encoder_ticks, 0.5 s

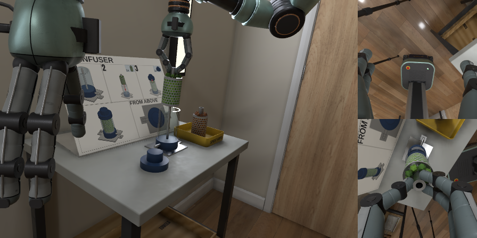R joints 10 38 96 39 -105 -160, 459 -433 254, 0 0 -100, -96 28 0, 8, tips 0 -13 145, 12 11 146, -12 13 147. L joints 57 -19 17 -11 -75 109, 622 30 187, 0 0 -100, 0 -100 0, 126, tips 0 75 145, 12 -74 147, -12 -74 147. Torso joints 925. Base. Camera 534 277 297, -14 -95 -27, -99 12 9
2165,2478,3144,2488,853,233,8,0,-13,145,12,11,146,-12,13,147,2692,1831,2241,1925,1192,3287,126,0,75,145,12,-74,147,-12,-74,147,925,0,0,2048

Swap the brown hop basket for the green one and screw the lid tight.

2161,2470,3131,2476,867,224,0,0,1,139,12,1,142,-12,0,142,2690,1831,2244,1925,1190,3287,126,0,75,145,12,-74,147,-12,-74,147,925,0,0,2048
